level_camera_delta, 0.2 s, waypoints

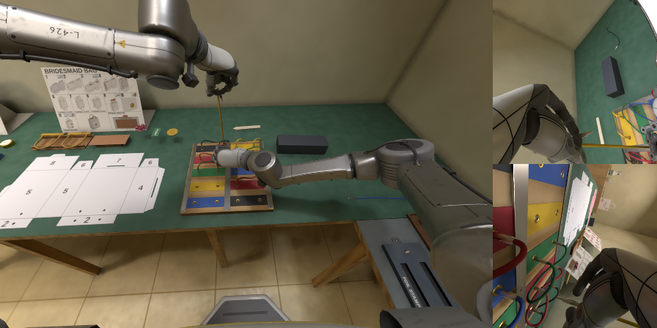R -82 520 520, -19 40 90, -98 -3 -19, 8, tips 17 33 122, 18 69 124, 7 47 80, -11 43 71. L -78 269 502, -22 89 39, -87 0 -50, 0, tips 19 -45 122, 20 -61 123, 7 -48 68, -11 -46 61. Base. Head -2 49. Camera 629, 0 75 66, 100 0 0

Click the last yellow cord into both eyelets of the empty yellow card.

R500500502500500500493t501505500i500495500m500500500r500500500 L500500500t501491496i501508496m500500501r500500501 B500500500
